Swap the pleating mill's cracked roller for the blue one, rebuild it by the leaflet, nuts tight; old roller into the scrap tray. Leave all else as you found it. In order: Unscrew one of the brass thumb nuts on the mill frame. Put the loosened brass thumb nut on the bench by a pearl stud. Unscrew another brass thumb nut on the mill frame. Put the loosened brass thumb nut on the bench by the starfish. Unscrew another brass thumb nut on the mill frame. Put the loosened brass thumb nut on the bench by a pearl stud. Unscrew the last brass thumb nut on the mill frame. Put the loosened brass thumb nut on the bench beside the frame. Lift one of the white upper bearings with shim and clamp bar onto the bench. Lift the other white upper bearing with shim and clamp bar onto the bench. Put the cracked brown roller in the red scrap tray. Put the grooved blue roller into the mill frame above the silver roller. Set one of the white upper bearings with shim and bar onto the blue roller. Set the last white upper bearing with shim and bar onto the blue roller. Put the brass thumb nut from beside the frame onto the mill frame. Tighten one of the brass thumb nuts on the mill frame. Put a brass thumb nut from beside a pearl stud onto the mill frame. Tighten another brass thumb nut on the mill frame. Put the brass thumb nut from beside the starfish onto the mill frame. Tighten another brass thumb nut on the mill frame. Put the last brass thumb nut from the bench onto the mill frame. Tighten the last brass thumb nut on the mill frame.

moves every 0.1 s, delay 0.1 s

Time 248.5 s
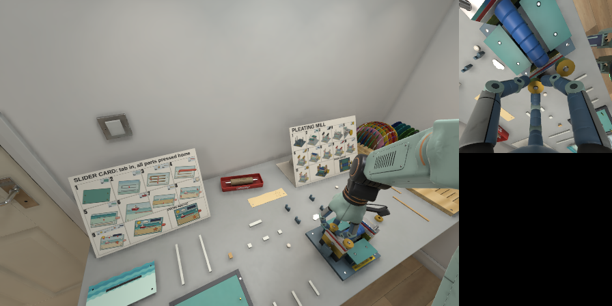C537 R587635328500600500425500434022t500481646i517509646m483510646e559517267

R500500500500541500500t500509496i488495494m510493495
R500500500500550501500i487494494m511492494
R500500500500554501500t500511495i485493492m513491493
R500500500500555500500t500512494i483493491m515490491
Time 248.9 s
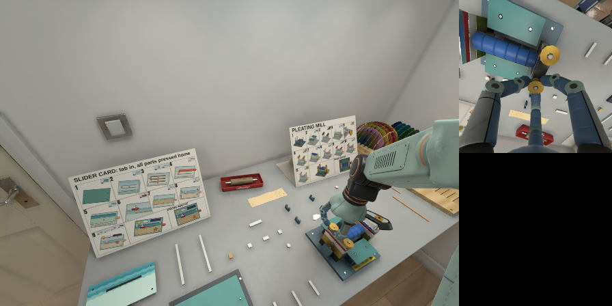C537 R587635328500600500400500497022t500482646i517508646m484510646e560517267

R500500500500555500500t500513494i481492490m517489491
R500499500500555500500
R500499500500554500500
R500500501501553501500m516488490
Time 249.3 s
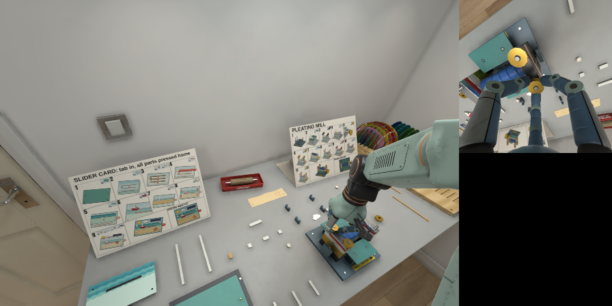C537 R587635328500600500423500563021t500482646i516508646m484510646e559517267

R500499501501554501500
R501499501500555500500
R501500501500554500500
R501499500500555501500
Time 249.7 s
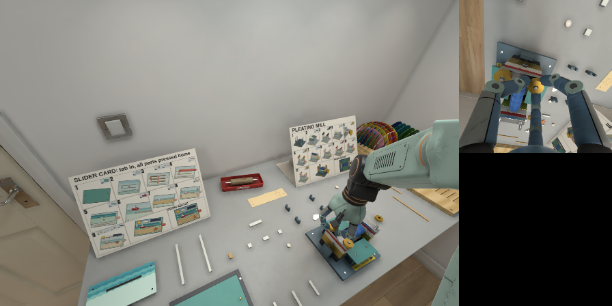C537 R587635328500600500503500600021t500482646i517508646m484510646e560517267

R501499500501555501500
R501499500500555500500i480494490
R501499500500553500500
R501499500500554500500
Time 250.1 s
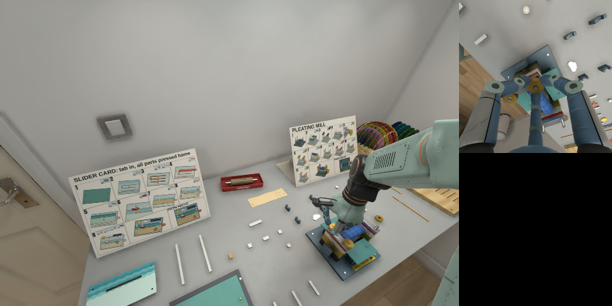C537 R587635328500600500568500574021t500482646i517508646m484510646e560517267

R501499500501555500500
R501499500501554500500
R501499500500554501500
R501499500500554501500
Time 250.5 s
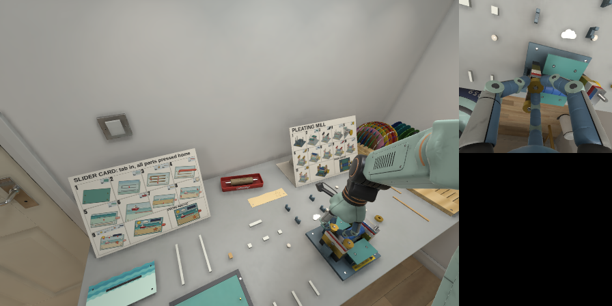C537 R587635328500600500600500501021t500482646i516508646m484509646e559517267

R501499499500554500500
R501499499500553500500
R501499499500554500500
R500499499500554500500
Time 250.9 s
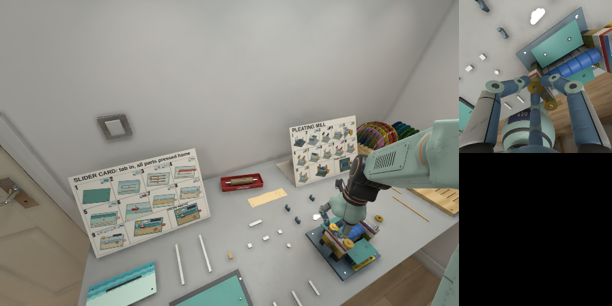C537 R587635328500600500570500429021t500481646i516508646m483509646e560517267

R500499499500555500500t500514493i482495490
R500499499500551500500
R500499499500531500500
R500499499500511500500
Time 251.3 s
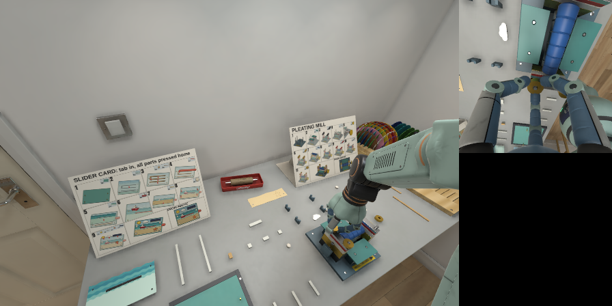C537 R587635328500600500502500400021t500481646i515508646m483509646e560517267

hold
hold
R500499500500499500500t500510495i486496493m513492493
R500499499500497500500t500504499i495499498m505497498
R500500499500494500500t500499500i501500500m499500500
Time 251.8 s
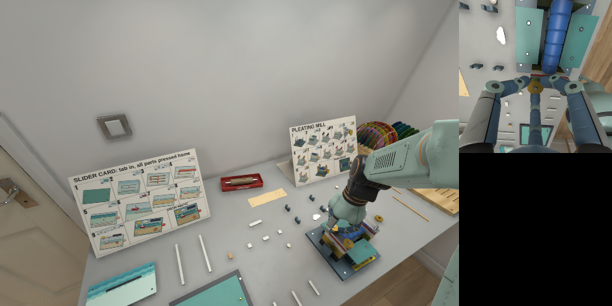C537 R587635328500600500498500400021t500482646i515509646m483509646e560517267

R499500499500489500500t500497500i503501500m498501500
R500500500500473500500t500496500i504502500m496503500
R500500500500457499500
R500500500500449499500t500498500
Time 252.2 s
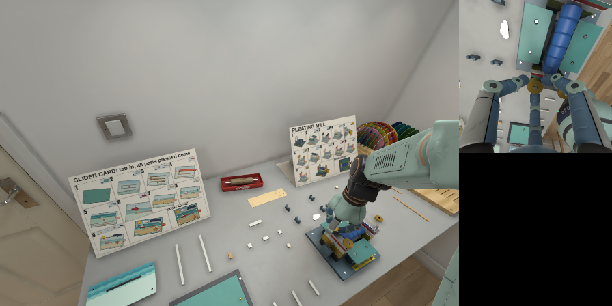C537 R587635328500600500520500402027t500478646i518510646m481510646e560517267

R500500500500448500500t500498500i502502500
R500500500500448500500
R500500500500448500500i502502500
R500500500500447499500t500499500
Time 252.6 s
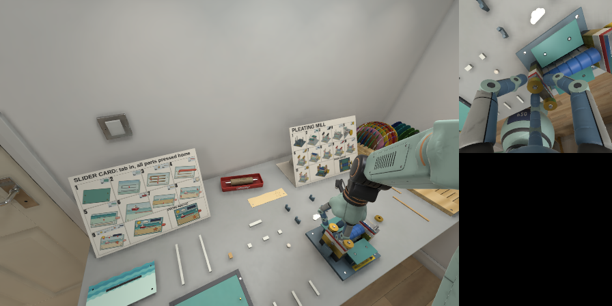C537 R587635328500600500583500444033t500475646i521512646m478512646e559517267

R500500500500448499500i501501501
R500500500500447500500m499501500
R500500500499447500500
R500500500500447499500
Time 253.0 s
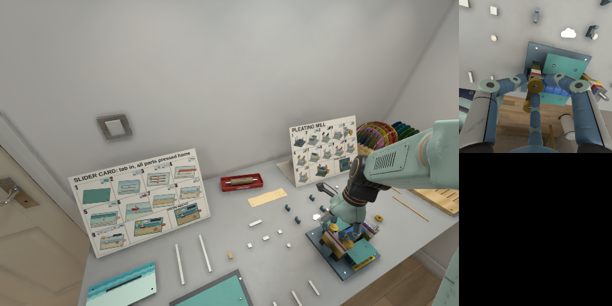C537 R587635328500600501598500520035t500474646i522513647m478512646e559517267

R500500500500447499500
R500500500500447500500
R500500500499448500500
R500500500500448499500
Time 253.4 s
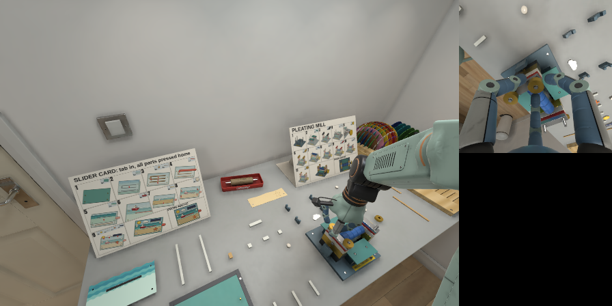C537 R587635328500600500546500589036t500474646i522513647m477513646e560517267

R500500500500447500500
R500500500500447500500
R500500501500448499500
R500500500500447499500
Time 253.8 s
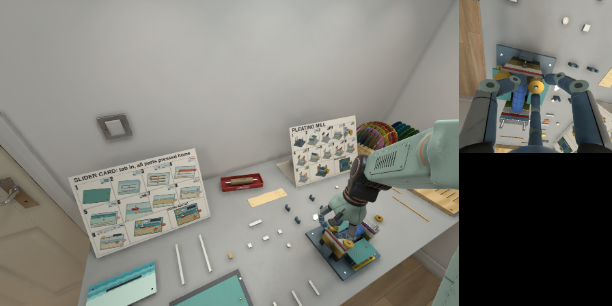C537 R587635328500600500480499598036t500474646i522513647m477513646e560517267

R500500500500447499500
R500500500499447499500
R500500500499448500500
R500500500500448500500
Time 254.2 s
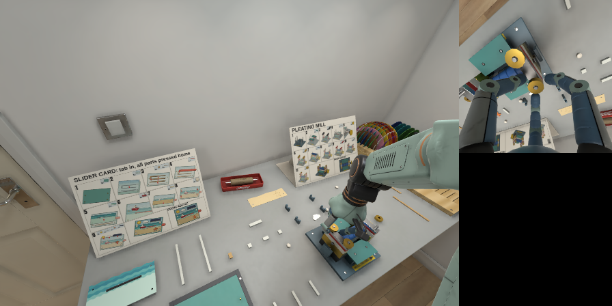C537 R587635328500600500411500545036t500474646i522513647m477513646e560517267

R500500500500447500500
R500500500500447499500
R500500500500448499500
R500500500500448500500
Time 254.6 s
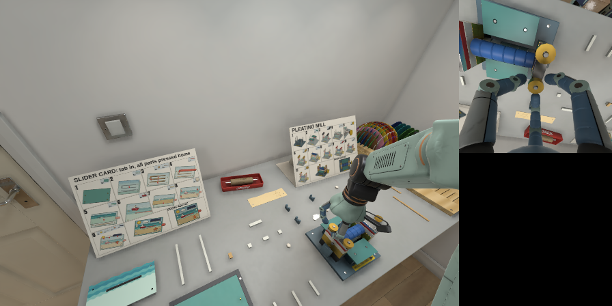C537 R587635328500600500405500469036t500474646i522513647m477513646e559517267

R500500500500451500500
R500500500500470500500
R500500499500489500500
hold
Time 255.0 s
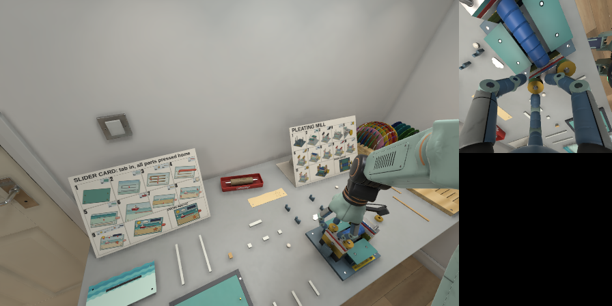C537 R587635328500600500437500423036t500474646i522513647m477513646e560517267

R500500500
Rt500506500i495497500m504498500
Rt500510500m509495500
Rt500505500i495497500
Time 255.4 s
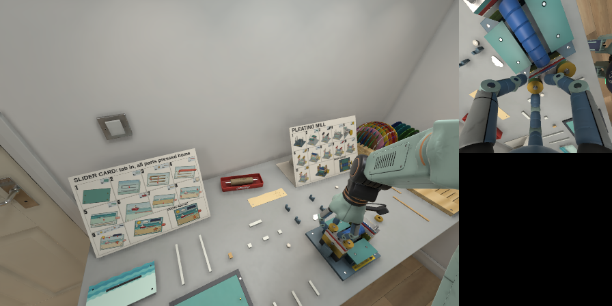C537 R587635328500600500437500423031t500477647i520512647m479512646e560517267

R500500500500501499500t500500499i495497500m504498500
R500500500500502499500t500504498i496497498m503498498
R500500500500505500500t500511496i490494494m510494494
R500501500500509500500t500513495i488493493m513492493
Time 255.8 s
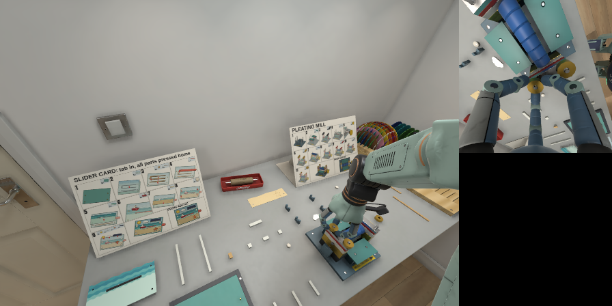C537 R587635328500600500435500424024t500480646i517509647m483510647e559517267

R500500500500519500500
R500500499500529500500
R500500499500541501500i488494494m511492494
R500500499500550501500i487493493m512491493
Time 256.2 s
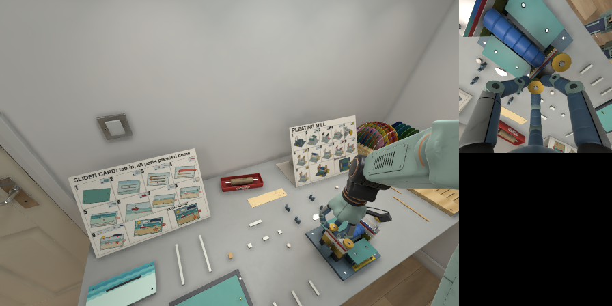C537 R587635328500600500413500450022t500481646i516509646m484510646e559517267

R500500500500553500500t500513494i485492492m514490492
R500500500500554500500t500514494i483491491m516489491
R500500500501554501500t500515493i483491490m517489490
R500499500501554501500
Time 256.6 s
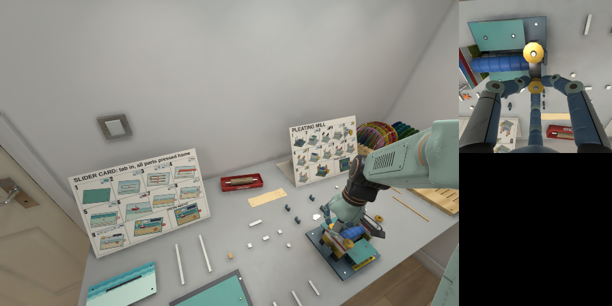C537 R587635328500600500404500527021t500482646i516509646m484510646e560517267

R500499500500555500500
R500500500500554500500
R500499500500555501500
R500499500500554501500
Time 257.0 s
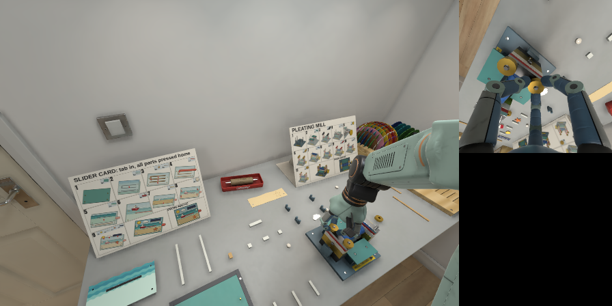C537 R587635328500600500463500593021t500482646i516509646m484510646e560517267

R500500501500554500500
R500499501501554500500
R500499500501555501500
R501499500501554501500
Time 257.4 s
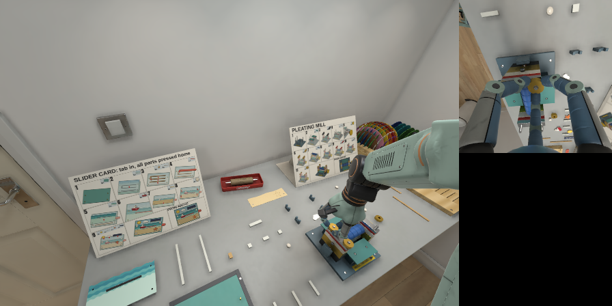C537 R587635328500600500533500595021t500482646i516509646m484510646e560517267

R501499501500554500500
R500499500500554500500i482491490m516488490
R501499500501555500500
R501499500501555500500
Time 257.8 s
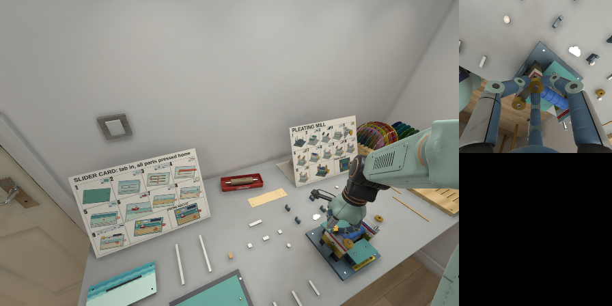C537 R587635328500600500591500541021t500482646i516509646m484509646e560517267

R501499500500554500500
R501499500500554500500
R501499500501555500500
R501499500501555500500
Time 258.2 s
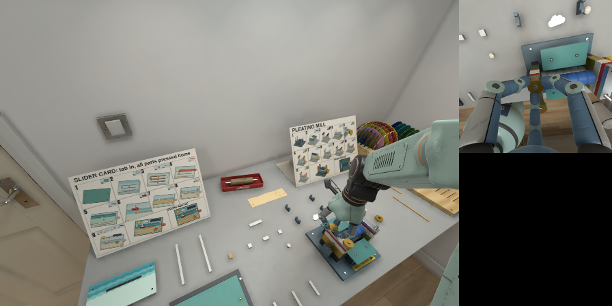C537 R587636328500600500593500462021t500482646i516510646m484508646e560517267

R501499500500555500500
R501499500500554501500
R501499499500554500500i484490490m517491490
R501499499500550500500
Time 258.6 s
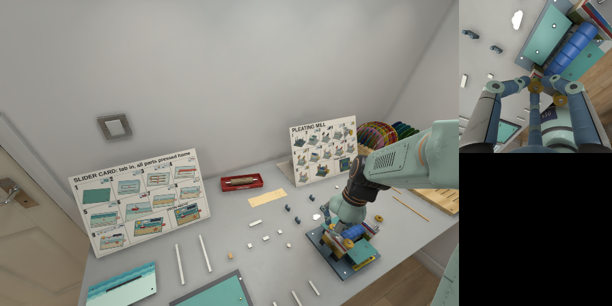C537 R587636328500600500526500404021t500482646i515510646m483508646e560517267

R500499499500532500500
R500499499500511500500
hold
hold
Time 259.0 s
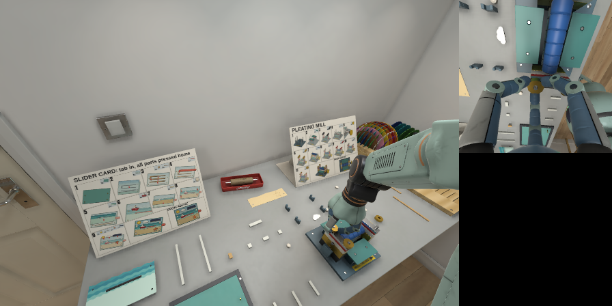C537 R587636328500600500498500400021t500482646i516510646m483508646e560517267

Rt500508497i492494496m509495496
R501499500500498500500t500501500i499500500m501500500
R500499500500494500500t500498500i502501500m498501500
R500500500500489500500t500496500i504502500m497502500
R500500500500474500500t500494499i505502499m496503499
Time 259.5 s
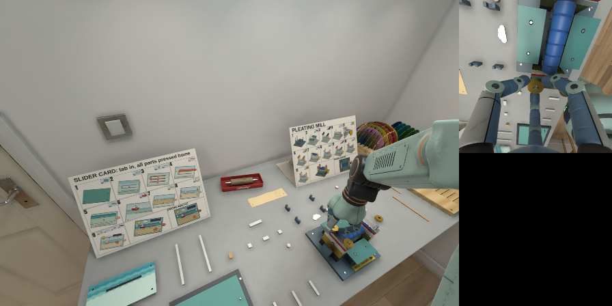C537 R587635329500600500504500400025t500480647i517511646m481509646e560517267

R500500500500458499500t500495500i505502500m496504500
R500500500500450499500m498502500
R500500500499449500500
R500500500499450500500
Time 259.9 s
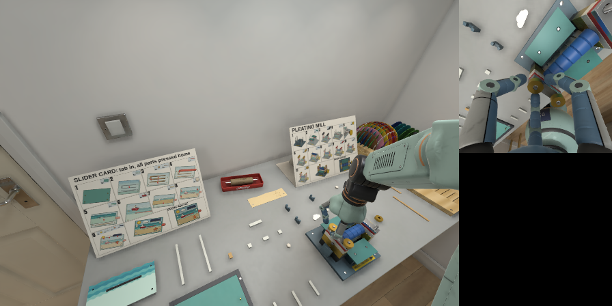C537 R587635329500600500561500421035t500474647i522513646m478512646e559517267

R500501500500449500500
R500500499500450500500
R500500499500450499500
R500500500500449499500
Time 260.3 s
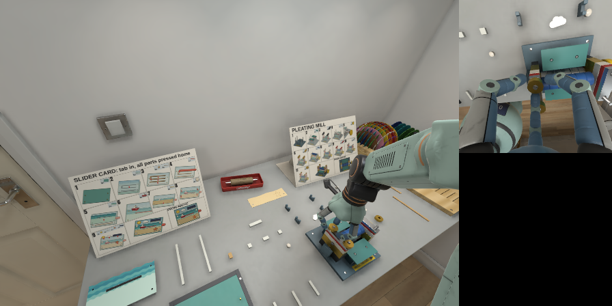C537 R587635328500600500599500485035t500474647i522513646m478512646e560517268

R500500501500450500500
R500500500500449500500
R500500500500449500500
R500500500499450500500
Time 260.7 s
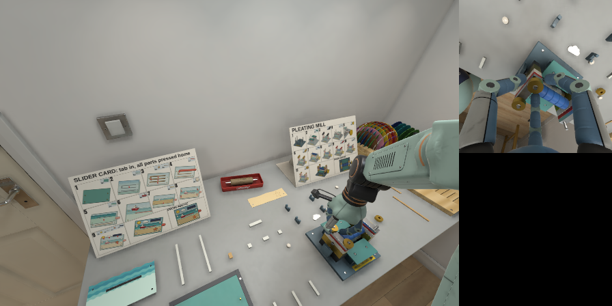C537 R587635328500600501576500564035t500474647i522513646m478512646e559517267

R500500500499450499500
R500500500500449499500
R500500500500453500500
R500500500500470500500
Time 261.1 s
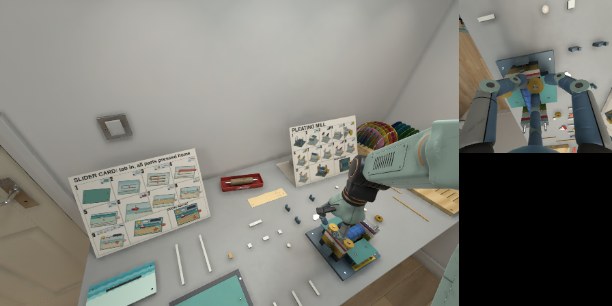C537 R587635328500600500522500598035t500474647i522513646m478512646e559517267

R500500500500489500500
R500500500
hold
Rt500505500i496498500m504498500
Ri491495500m508496500
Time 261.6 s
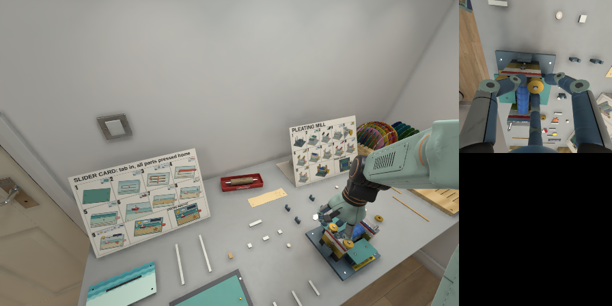C537 R587635328500600500504500600035t500474647i522513646m478512646e559517267

Rt500505500m505497500
Rt500505500i496498500m504498500
Rt500501500i499499500m501500500
Rt500508496i489494494m511494494
Rt500516491i479488487m521488487
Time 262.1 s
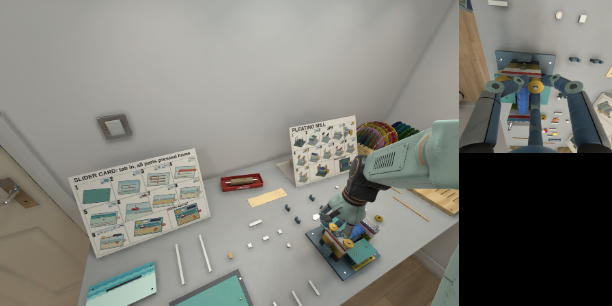C537 R587635328500600500504500600024t500480647i517510647m483510647e559517267

Rt500515492m520489488
R500500500500501500500m519490489
R500499500500509500500
R500499500500519500500
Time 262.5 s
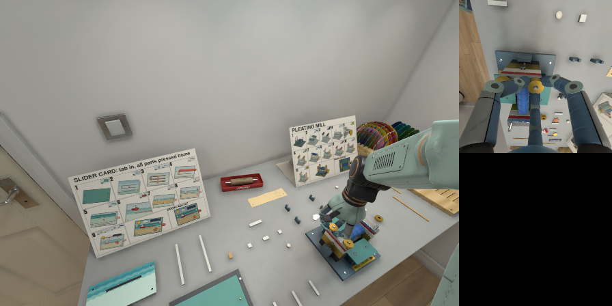C537 R587636328500600500506500600021t500481646i516509646m484509645e560517267

R500499500500534500500
R500499500500547500500
R500499500500552501500t500515493i479488487m520490489
R500499500500554501500t500517492i476487485m522488487
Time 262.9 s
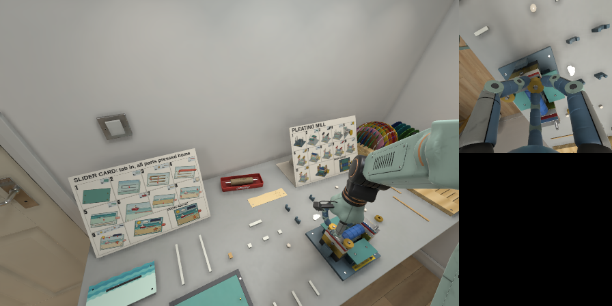C537 R587636328500600500566500575021t500481646i516509646m484509645e560517268

R500499500500554500500t500519490i474485482m525487484
R500499500500552500500t500520489i473485481m525487483
R500499500500545500500
R500499501500536500500
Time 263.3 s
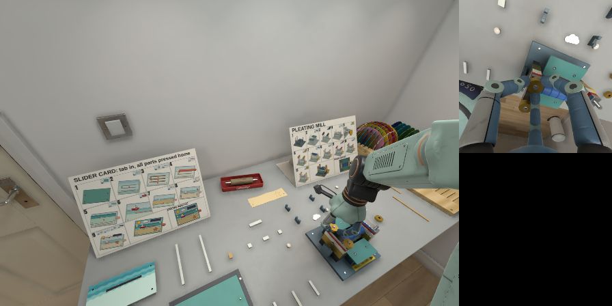C537 R587636328500600500599500517020t500481646i516509646m485508645e560517268

R500499501501527500500
R500499501501521500500t500518491i475486484m523489486
R500499501500519500500t500520490i473485482m526488484
R501499501500519500500
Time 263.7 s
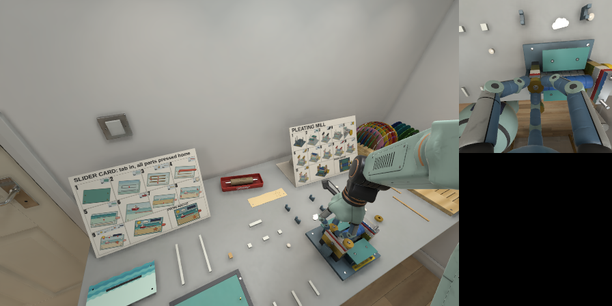C537 R587636328500600500598500478020t500481646i516509646m485509645e560517268

R501499501500518500500m525486483
R501499500500518500500t500520489i472488481
R500499500500518500500i471489482m524483483
R500499500500518500500
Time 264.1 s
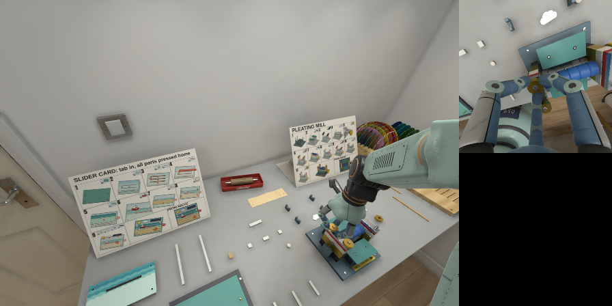C537 R587636328500600500586500449020t500482645i517505645m487512645e560517268

R500499500500518500500t500519490i470492482m522480483
R500499500500519500500
R500499500500519500500i469495482m521478483
R500499499500518500500
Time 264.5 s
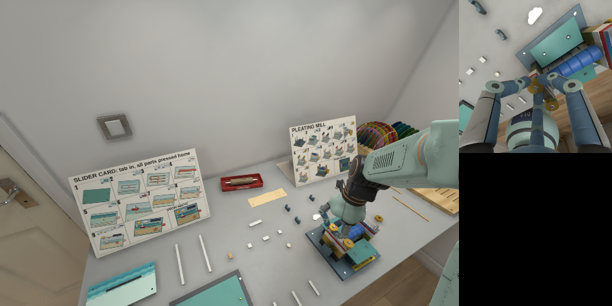C537 R587636329500600500571500430020t500482645i517503645m487513645e560517268

R500499499500519500500i469497482m520476483
R500499499500519500500
R500499499500519500500i468499482m519474483
R500499499500518500500
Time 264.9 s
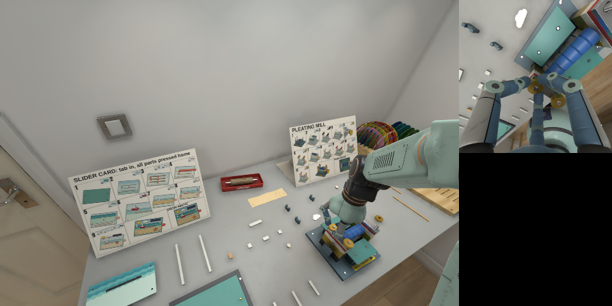C537 R587636328500600500549500413020t500482645i517503645m488514645e560517268

R500499499500517500500t501519490i467501482m518473483
R499499499500515500500
R499499499500513500500t501519490i467502482m517471482
R499499499500511500500t501518490i467504482m516469482
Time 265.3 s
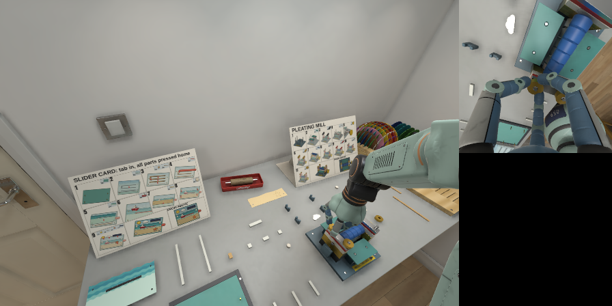C537 R587636329500600500528500404020t500483645i517502645m488515645e560517268

R499499499500507500500
Rt501518490i466506482m515467481
Rt501519490i467506483m515466481
hold
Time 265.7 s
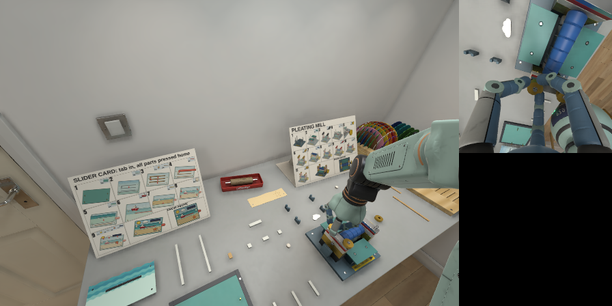C537 R587636329500600500521500402019t500482645i515502645m487516645e560517268

Rt501514493i475503488m514473486
Rt500505498i493500497m506493497
Rt500499500i501501500m499500500
Rt500497500i503503500m497501500
Rt500495500i503504500m494501500
Rt500488500i510510500m488503500
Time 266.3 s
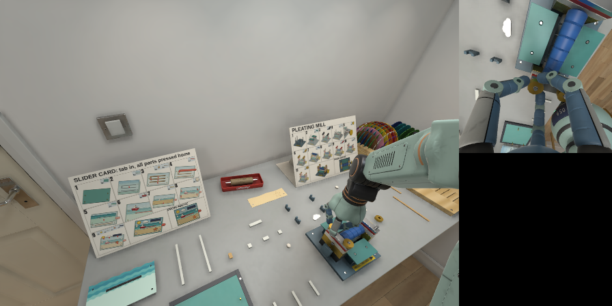C537 R587636329500600500520500402025t500480646i519501645m487517646e560517268

Rt500490501i511512501m488500501
Rt500494501i507512501m491498501
R500499500i501506501
R500492500
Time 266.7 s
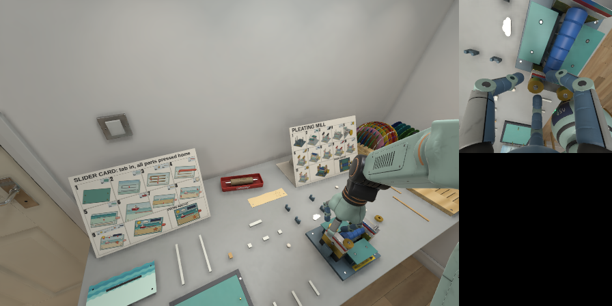C537 R587636328500600500520500402047t500469646i529515646m474517646e560517268

R501484500
R503478501
R507477505500498500500
R518482513500490500500
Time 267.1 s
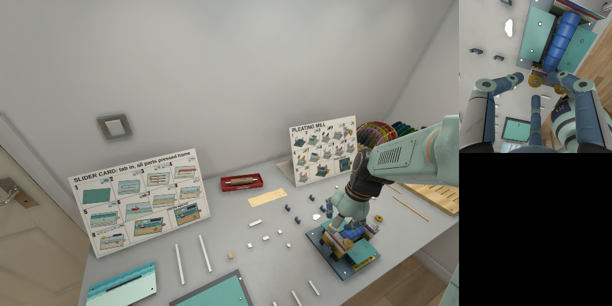C537 R588628329500600500521500402046t500469647i527515646m474516646e559516264

R531489522500481500500
R539497528500474500500
R543500531500470499500
R544500531500468499500
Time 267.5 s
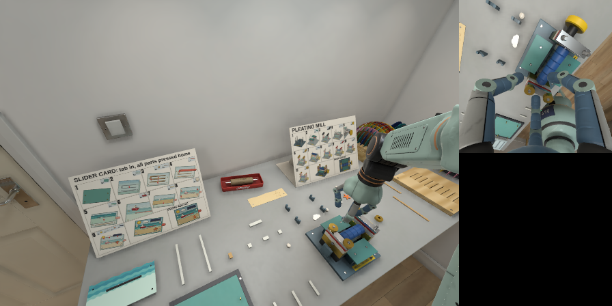C537 R599624337499600500544500410046t500469647i527515646m474516646e563519271

R544500531500468499500
R544500531501468499500
R543501530501468499500
R543501530500468500500
